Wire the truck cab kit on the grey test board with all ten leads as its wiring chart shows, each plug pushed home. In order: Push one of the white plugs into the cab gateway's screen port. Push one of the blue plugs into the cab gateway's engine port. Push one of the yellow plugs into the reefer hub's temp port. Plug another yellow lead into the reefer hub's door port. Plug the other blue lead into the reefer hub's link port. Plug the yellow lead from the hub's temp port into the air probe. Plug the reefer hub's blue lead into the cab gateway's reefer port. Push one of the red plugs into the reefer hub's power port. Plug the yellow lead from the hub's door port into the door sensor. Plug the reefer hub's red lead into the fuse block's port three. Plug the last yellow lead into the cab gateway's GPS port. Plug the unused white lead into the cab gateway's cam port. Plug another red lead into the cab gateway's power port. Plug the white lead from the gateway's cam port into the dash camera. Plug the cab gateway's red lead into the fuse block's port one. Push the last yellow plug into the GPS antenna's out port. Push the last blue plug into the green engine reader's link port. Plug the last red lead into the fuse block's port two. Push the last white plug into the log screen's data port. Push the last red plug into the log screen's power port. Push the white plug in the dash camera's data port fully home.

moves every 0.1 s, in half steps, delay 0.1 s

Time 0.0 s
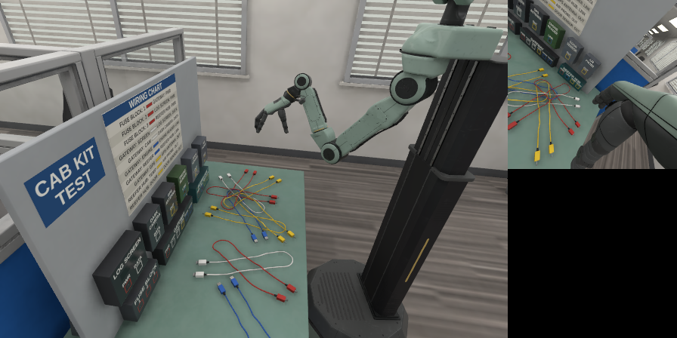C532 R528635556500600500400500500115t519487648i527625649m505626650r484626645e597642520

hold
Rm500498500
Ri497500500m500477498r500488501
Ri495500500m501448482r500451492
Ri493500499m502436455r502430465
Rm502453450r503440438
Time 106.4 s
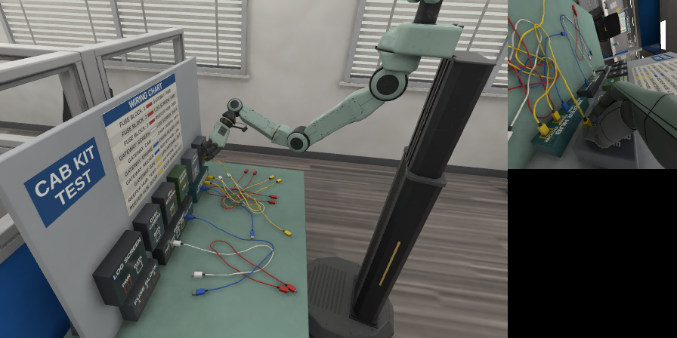C532 R453660531443582502496500400004t521540648i522573651m508554576r487552567e557631523

Rt499492500i499508499m500500502r500498506
Rt498490500i499506500m500499508r500496508
Rt499495501m500500507r500498509
R504490499m499500507r500499507
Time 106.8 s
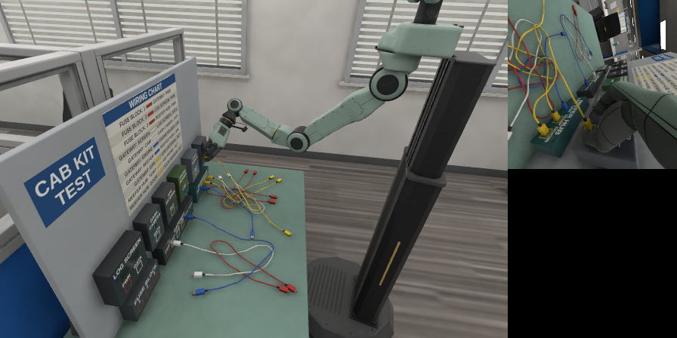C532 R453660530443582502496500400014t521533648i521580650m508553579r487549572e557631523

R513474499t499501500m499501504
R525462497
R538454494m500500503r500500501
R542454493
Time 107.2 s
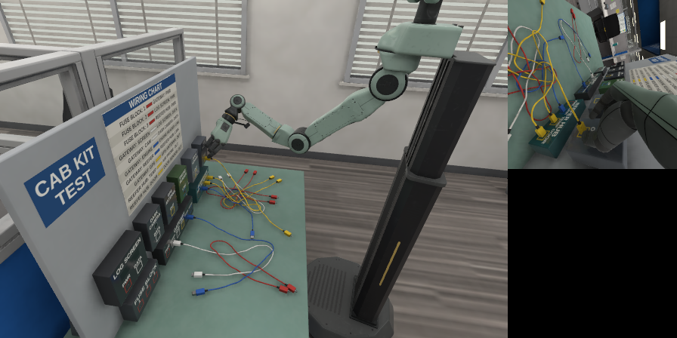C532 R456655530443582502496500400016t519532648i521581650m508554586r487548579e558632522

R538460496
R527476498m500499502
R511490498
hold
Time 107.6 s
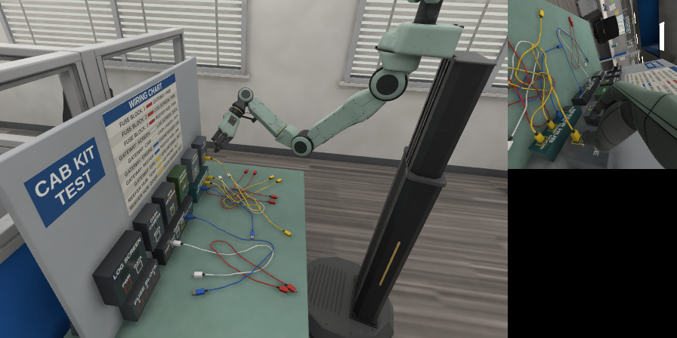C532 R464646529442582502496500400015t519532648i521581650m508553589r487548579e562635522

hold
hold
hold
R536500496
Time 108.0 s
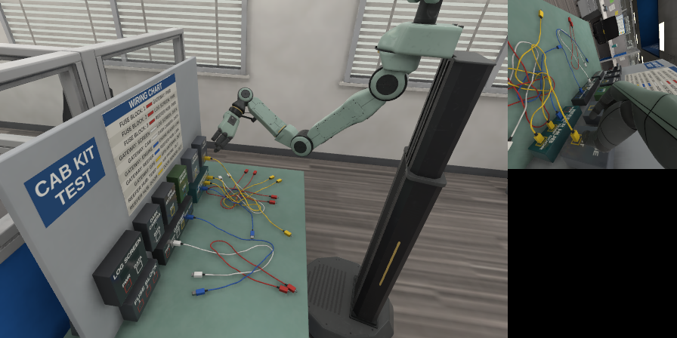C532 R464646529443582502496500400015t519532648i521581650m508552589r487548579e562635522

R568500490
R570500491
R557500494
R531502497
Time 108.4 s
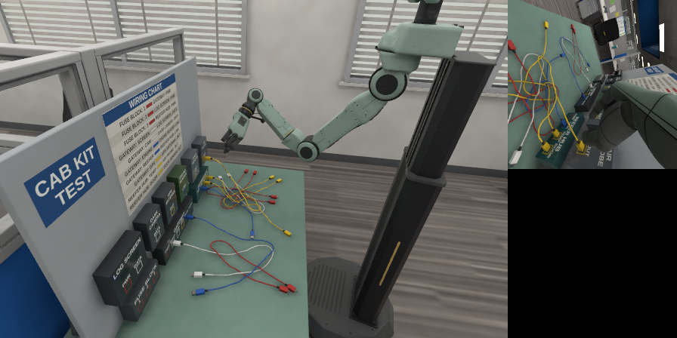C532 R477646527442582502496500400015t519532648i521581650m508552589r487548579e569640520

hold
hold
hold
hold
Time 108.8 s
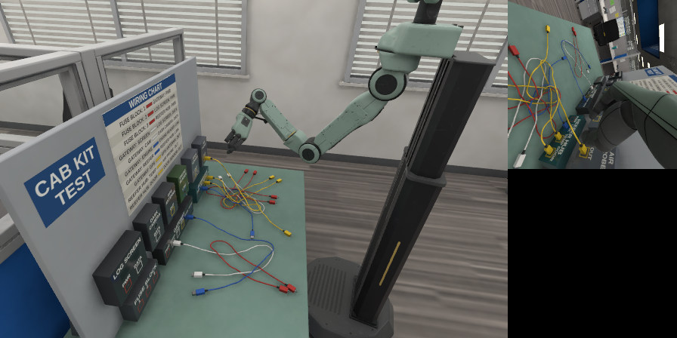C532 R479646527443582502496500400015t519532648i521581650m508552589r487548579e571642519

R500492498e500494500
R500480500e500480498
R500468500e502466498
R500456500e500458500
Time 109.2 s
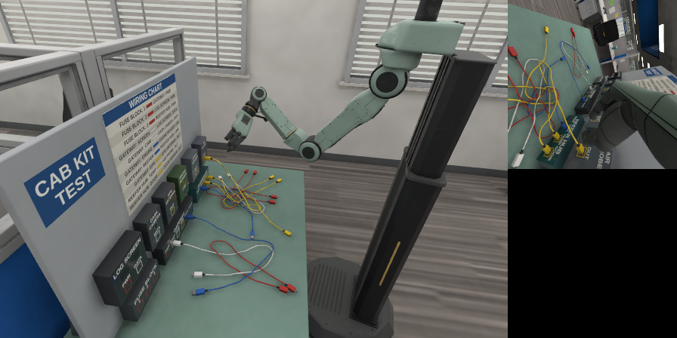C532 R479643527443582502496500400015t519532648i521581650m508552589r487548579e571640519

R502448500e496456501
R500448500e498458502
R500458500e500460500
R500462500e500460498
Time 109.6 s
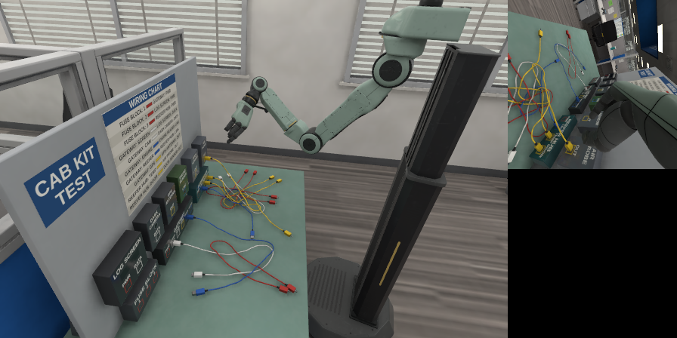C532 R479632527442582502496500400015t519532648i521581650m508552589r487548579e571630520

R500462500e502460498
R500458500e500460500
R500460498e500462500
R500464500e502462498
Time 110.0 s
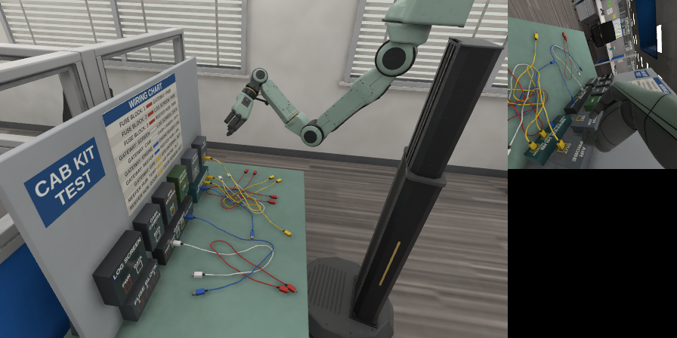C532 R479623527443582502496500400015t519532648i521581650m508552589r487548579e571621520

R500462500e502460498
R500458500e500460500
R500464500e502462498
R500476500e507468497
